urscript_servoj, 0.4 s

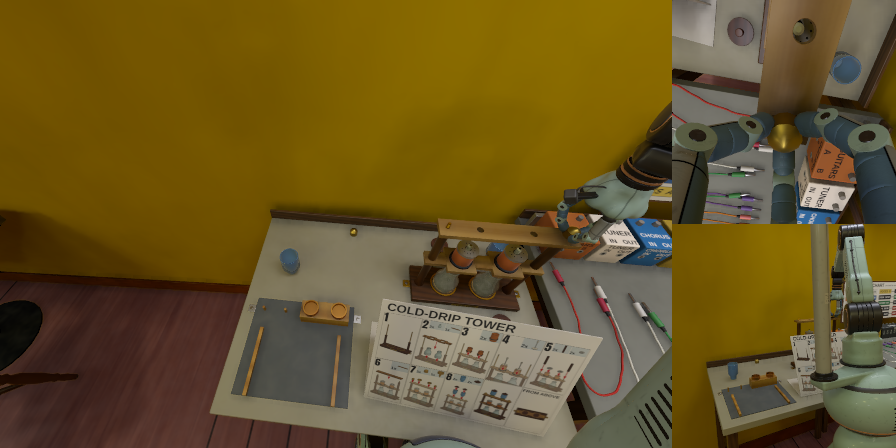R joints 29 20 91 4 61 -12, 440 -245 1050, 0 0 -100, 94 -33 0, 18, tips 0 -17 146, 15 9 146, -15 8 146. Torso joints 273. Base. Head 6 52. Camera 48 218 1516, 61 6 -79, 10 -99 0
servoj([0.5117, 0.3532, 1.5955, 0.0759, 1.0706, -0.2050])
rq_move(223)
set_thumb([0.000, -0.017, 0.146])
set_index([0.015, 0.009, 0.146])
set_middle([-0.015, 0.008, 0.146])
set_torso([0.273])
set_base([0.000, 0.000, 0.0000])
set_head([0.1040, 0.9084])

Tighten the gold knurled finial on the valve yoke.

servoj([0.5140, 0.3535, 1.5927, 0.0815, 1.0754, 0.6848])
rq_move(208)
set_thumb([0.000, 0.014, 0.126])
set_index([-0.021, -0.012, 0.115])
set_middle([0.022, -0.012, 0.114])
